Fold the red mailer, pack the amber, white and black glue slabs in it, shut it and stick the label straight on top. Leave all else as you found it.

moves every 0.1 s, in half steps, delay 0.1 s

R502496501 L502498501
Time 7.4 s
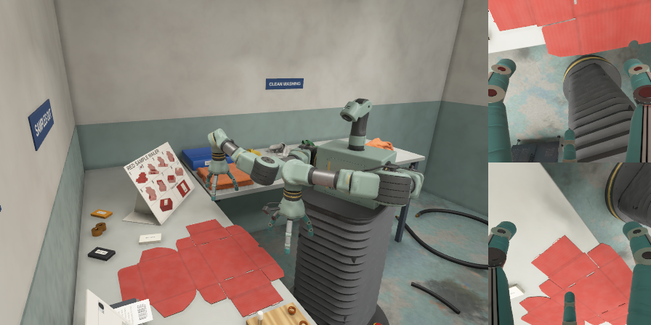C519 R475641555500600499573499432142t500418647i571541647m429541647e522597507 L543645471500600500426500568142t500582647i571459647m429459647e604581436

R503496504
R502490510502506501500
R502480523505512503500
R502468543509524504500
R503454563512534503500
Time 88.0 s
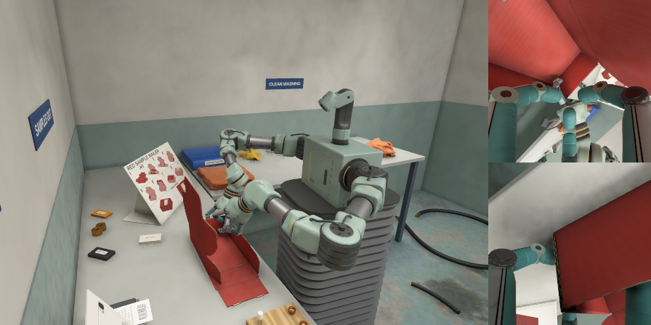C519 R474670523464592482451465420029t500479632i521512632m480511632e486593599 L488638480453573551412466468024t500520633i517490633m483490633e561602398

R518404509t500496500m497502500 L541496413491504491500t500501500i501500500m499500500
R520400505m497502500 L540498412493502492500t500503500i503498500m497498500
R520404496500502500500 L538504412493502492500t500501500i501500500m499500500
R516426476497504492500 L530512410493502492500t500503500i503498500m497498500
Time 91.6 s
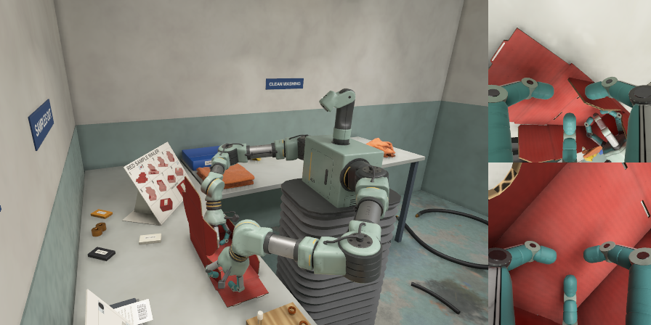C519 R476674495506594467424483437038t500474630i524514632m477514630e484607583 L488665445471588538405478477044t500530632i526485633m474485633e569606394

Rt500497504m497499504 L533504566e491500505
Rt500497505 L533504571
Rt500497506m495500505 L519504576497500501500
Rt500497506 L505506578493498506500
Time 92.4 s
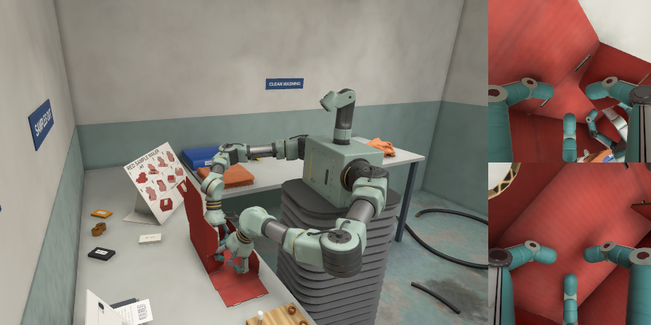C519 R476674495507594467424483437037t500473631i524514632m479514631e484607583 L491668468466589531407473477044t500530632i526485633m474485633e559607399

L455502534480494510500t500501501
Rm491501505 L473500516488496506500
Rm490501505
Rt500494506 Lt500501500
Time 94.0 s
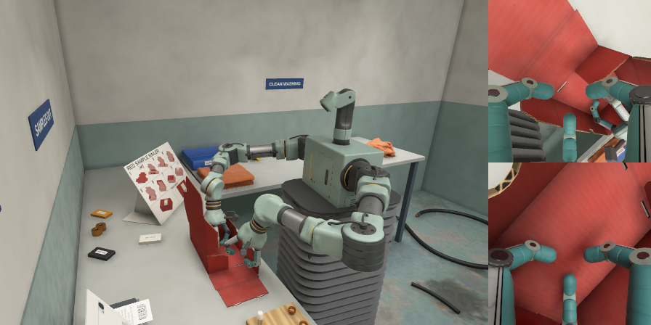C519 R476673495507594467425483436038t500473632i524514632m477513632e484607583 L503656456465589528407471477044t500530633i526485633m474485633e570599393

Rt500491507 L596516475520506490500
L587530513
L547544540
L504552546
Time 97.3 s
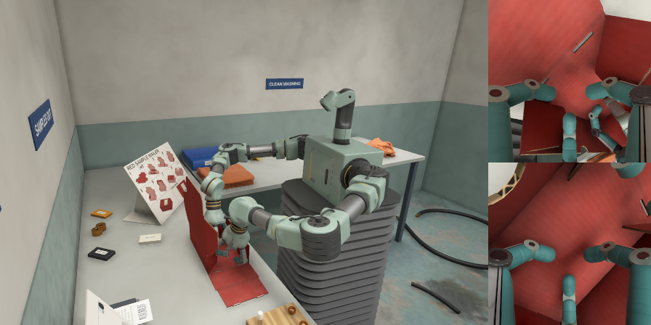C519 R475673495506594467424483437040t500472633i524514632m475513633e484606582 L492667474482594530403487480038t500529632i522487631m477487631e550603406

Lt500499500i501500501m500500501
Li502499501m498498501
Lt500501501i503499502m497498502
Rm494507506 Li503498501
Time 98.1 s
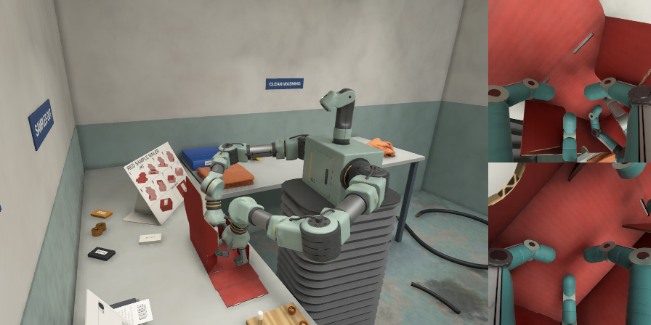C519 R475673495506594467424483437040t500472633i524514632m475514633e484606583 L492667473482594530403487480041t500529632i525486632m476486632e550603406

Rt500493504 L489426453t500501500
L503432437498508499500
L525450430495522497500t500501501i501499501m498499501
Rm495507505 L549472426493536497500
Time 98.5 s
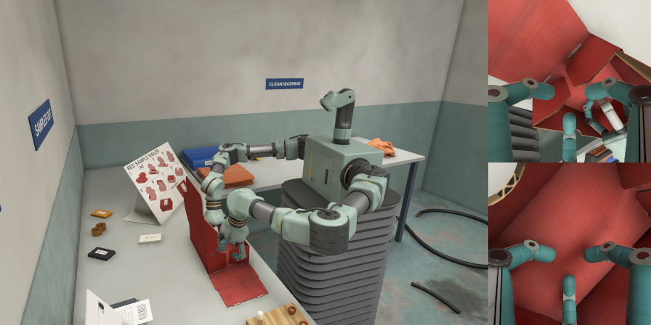C519 R475673495506594467424483437040t500472632i524514632m475514633e484606583 L491656465482594529402487482042t500529632i525486632m475485632e553596403

L563486424490544498500
L563496424490548498500
Rm495507506 L556504425488550497500
Rt500493505 L544520426488550497500
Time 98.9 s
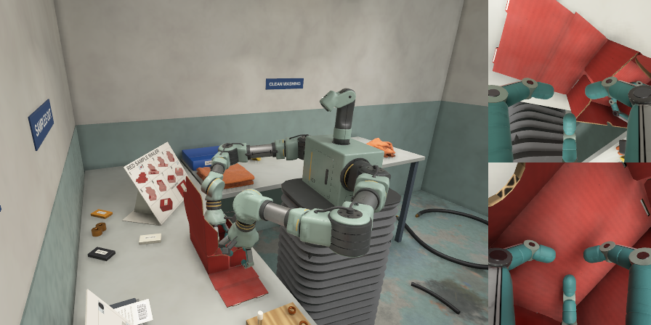C519 R475673495505594467424483437040t500472632i524514632m475514632e484606583 L501654452490596528401488507044t500530633i526485633m474485633e563592396

L537540427488548497500
L531562431487548498500
L530580432487548498500
L522572449490540498500
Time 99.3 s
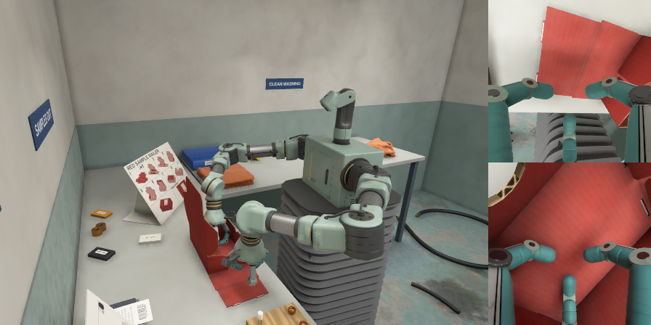C519 R475673495505594467424483437040t500472632i524514632m475514632e484607583 L508661440499597523407491535044t500530633i526485633m474485633e569592393

Rm496507506
L503518488
Rt500494505 L501504498497504501500
hold
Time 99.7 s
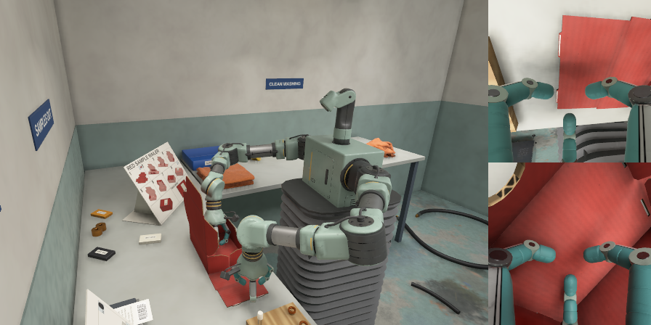C519 R475673495506594467424483437040t500472632i524514632m476516633e484606583 L511668434503598519413493548044t500530633i526485633m474485633e570595393

L499498502
L499502502
Rm494503505 L500516500
R504532502 L500530500500498500500
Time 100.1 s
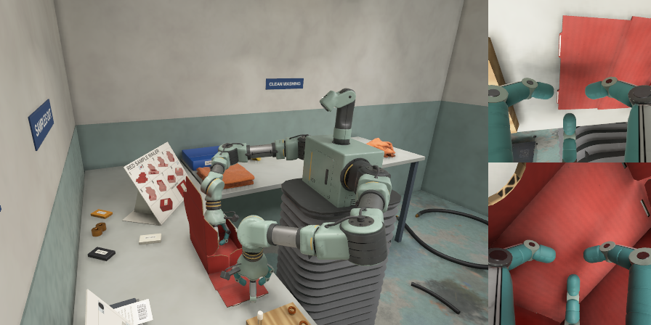C519 R475673495506594467424483437041t500472632i524514632m478519633e484607583 L511669434502598519413493549044t500530633i526485633m474485633e570595393

R504530500m494501504 L500534500
R505530498m493500504 L498528504
L496514509
Rm493499504 L492506516
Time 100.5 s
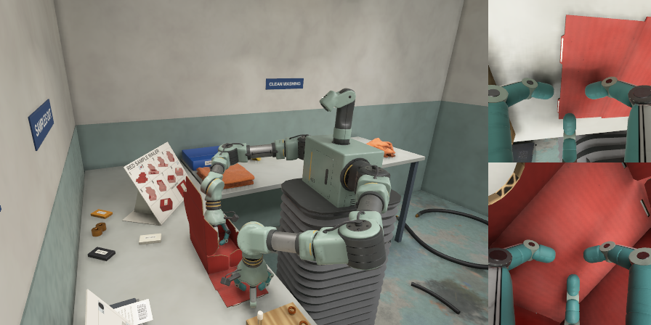C519 R475673495506594467424483437041t500472632i524514632m478518633e484607582 L511674435502598519413493548044t500530633i526485633m474485633e570597393

Rm493498504 L491500520
Rt500495505 L491500520
R506530501m492497503
Rt500496505m492497503
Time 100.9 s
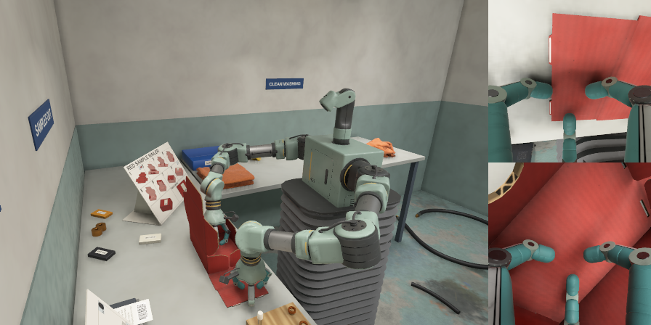C519 R475673495506594467425483437041t500471632i524514632m477518633e484606582 L509674437502598519412493548046t500530633i527483633m474485633e568598394

Rm492496503 Li498503499
Li498504499
Rm492495503
Rt500497505m491494503 Li497505498
L499496506
Rm491493502 L497492507i497506498e492490503
Rt500498505m491493502 L496488509i496506498
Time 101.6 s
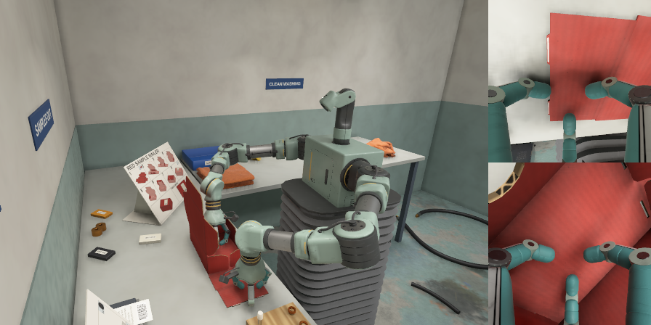C519 R475673495507594467425483436041t500471632i524514632m477517633e484606582 L509674438502598518412493548047t500530633i528482633m474485633e567598394

Rm491492502 L496484509i496507498
Rm492492502 L495478511i495508497
Rt500500501i498498499m500496500 L496472513i494508497
Rt500502499i495497497m505497498 L492466516i493509496
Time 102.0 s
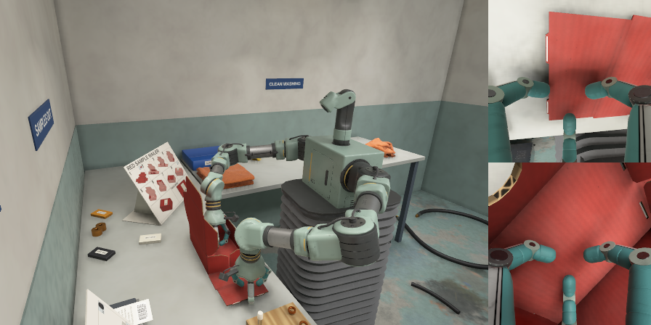C519 R475673495506594468425483436040t500473632i524514632m475513632e484607582 L509672438502598518412493547048t500530633i530481634m474485633e567596394

Rt500502499i494497497m506498498 L491460520i492510496
Ri496498498 L489456523i491511495
Rt500501502m502498501 L486456529i490512495
Rt500500503i501500501m500499502 L487464527i490513494
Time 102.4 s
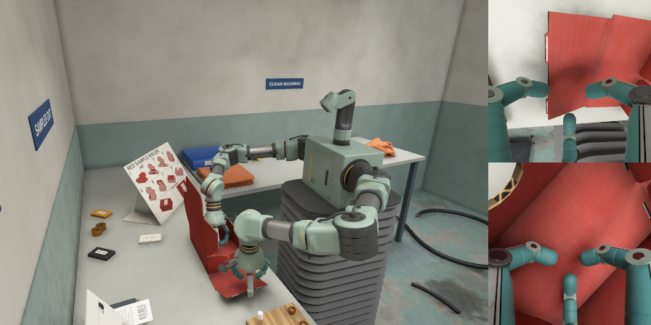C519 R476674495507594468424484436030t500475629i519511630m481512629e484607582 L508666440502598518412493547048t500530633i530481634m474485633e566593395

Ri502501502m498500503 Li490513495
Rt500498504i503502502m497501503 Li490513495
Ri503502501m496501503 Li492511497
Li495508500
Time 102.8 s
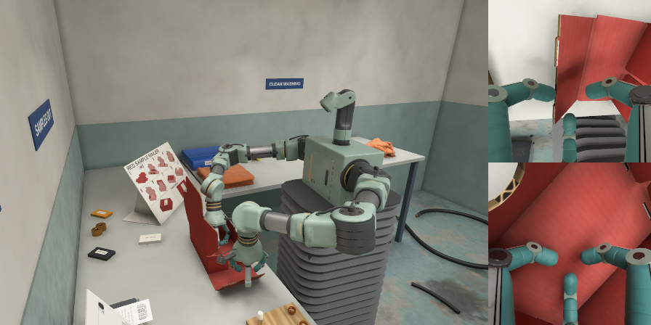C519 R476674495507594468424484437031t500476628i521512631m481512629e484607582 L507662442502598518412493547042t500530633i523488628m474485633e564590396

Li498505502
Rt500497504i501501501 Li500502505
Rm495502504 L503508504503502499500i502500506
L511514490507508503500i504499507
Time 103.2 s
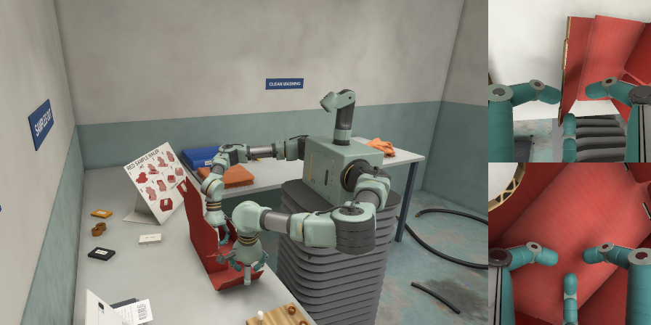C519 R476674495507594468424484437032t500476628i522513632m481512629e484608582 L507661442501598518412492547039t500530633i520491626m474485633e564590396

Ri501500500 L522522477511512505500i505498508
L533530469514518509500i505498507
L540532472513520510500i503499505
L547528480512520512500i501499501
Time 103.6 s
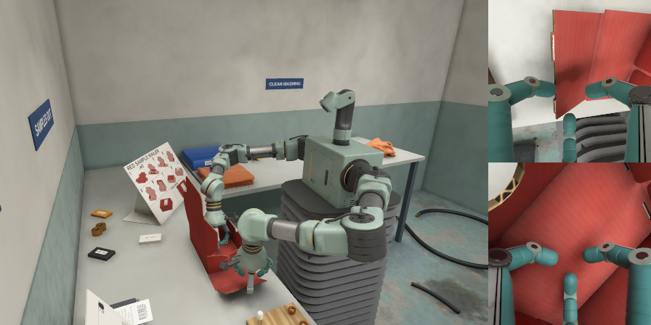C519 R476674495507594467424484437033t500476628i523513632m481512629e484608582 L510665438499597524416487553044t500530633i526488635m474485633e570593393

L551522491512522512500i500498498
L550522502511522514500i500497497
L544522510511524514500
L530524516510526516500
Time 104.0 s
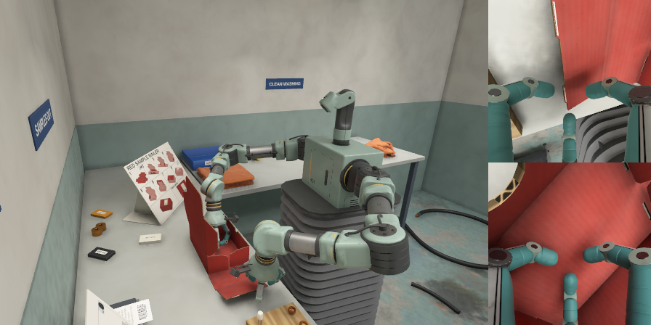C519 R476674495507594467424484437033t500476628i523513632m481512629e484607582 L518669437495595530425477562044t500530633i526486633m474485633e581597388

L517518524511528519500
L504512533510530520500
L496504540509532522500
L493500548511536523500
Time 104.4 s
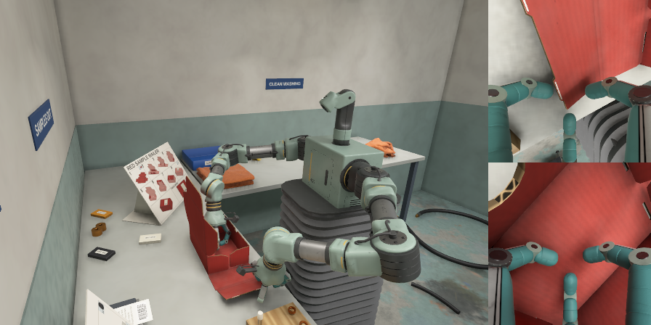C519 R476674495507594467424484437033t500476628i523513632m481512629e484607582 L521672441491592537439465571045t500530633i527485633m474485633e586600387

L493498552510538525500t500502500i501500500m499500500
L494496555509536527500
L495494553505534527500t500503501i502499502m498499502
L496492545499532526500i502499502
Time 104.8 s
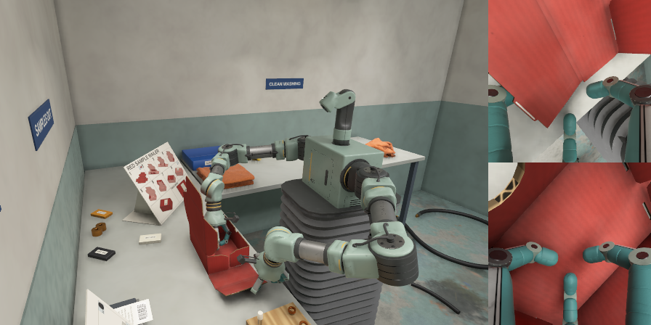C519 R476674495507594468424484437033t500476628i523513632m481512629e484607582 L520672449486588544461454580047t500532633i528484633m473485633e586602387

L498488537490532526500t500503504i504498505m496497505
L500482529482532524500t500502502i503499504m497498503e480482506
L500476522475532526500t500503504i504498506m496498505
L499468515475534526500t500503503i503498505m498499503
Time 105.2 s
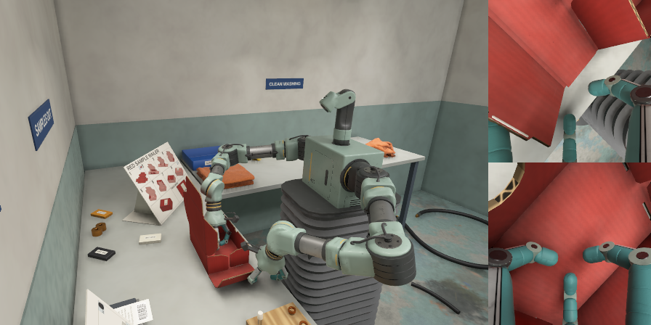C519 R476674495507594468424484437033t500475628i523513632m481512629e484607582 L519670455481589542483455588056t500535636i532481638m469482637e584602388

L501466512475534526500t500503503i504498505m497498504
L500464509477536525500t500502503i503500504
L499462511479536525500t500503504i505500504m497498504
L497464512482538524500i504501503
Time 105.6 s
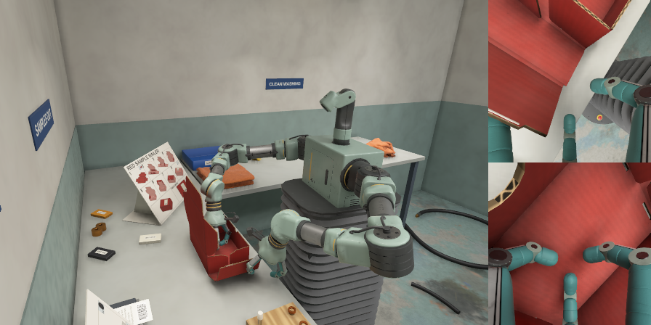C519 R476674495507594468424484437033t500476628i523513632m481512629e484607582 L520665456475591534507467594064t500538640i535477643m466480641e583598388

L495466511484540524500t500503504i505501504m498499504
L493468510485542522500t500503503i503502503
L491468509487544518500t500504503i504502503m498499503
L489468510488544516500t500503502
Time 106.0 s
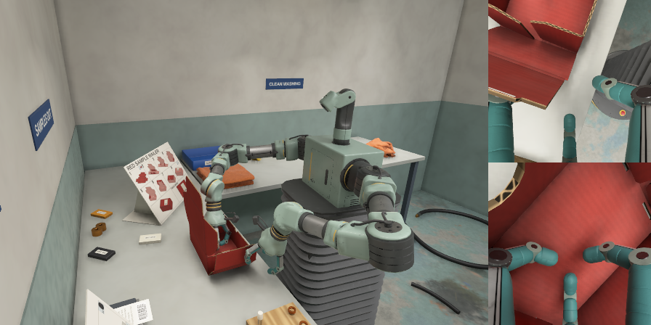C519 R476674495507594467424484437033t500475628i523513632m481512629e484607582 L519659458470590532533478592071t500542645i539476648m463479645e582595388

L485470513489544515500t500502501
L482474514489544515500i502502500
L480476519489546515500i503503499
L475476524490544517500
